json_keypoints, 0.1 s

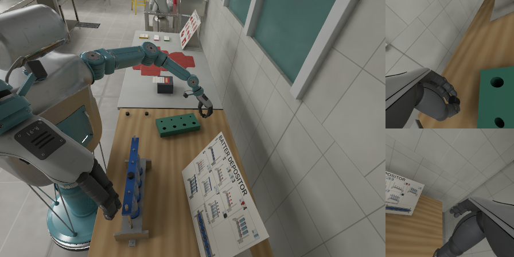R 553 -249 542, 0 0 -100, 100 0 0, 96, tips 15 -12 123, 21 106 124, 4 106 125. L 492 615 47, 0 0 -100, -100 -1 0, 14, tips 15 -34 124, 24 -62 125, 7 -63 125. Base. Camera 750 -346 856, -23 69 -69, 91 41 11
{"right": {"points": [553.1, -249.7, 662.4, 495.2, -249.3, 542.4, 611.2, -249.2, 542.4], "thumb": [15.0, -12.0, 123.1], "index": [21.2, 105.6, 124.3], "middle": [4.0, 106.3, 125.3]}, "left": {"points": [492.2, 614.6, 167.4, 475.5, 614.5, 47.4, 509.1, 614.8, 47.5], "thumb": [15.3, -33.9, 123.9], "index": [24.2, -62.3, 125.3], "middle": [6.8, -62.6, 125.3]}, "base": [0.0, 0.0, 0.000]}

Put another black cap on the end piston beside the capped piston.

{"right": {"points": [552.9, -250.1, 662.5, 495.0, -249.6, 542.5, 611.0, -249.6, 542.6]}, "left": {"points": [497.3, 580.0, 183.4, 487.3, 579.8, 63.4, 507.7, 580.2, 63.5], "thumb": [16.0, -45.7, 120.1], "index": [22.9, -56.1, 123.6], "middle": [6.4, -55.9, 122.6]}}
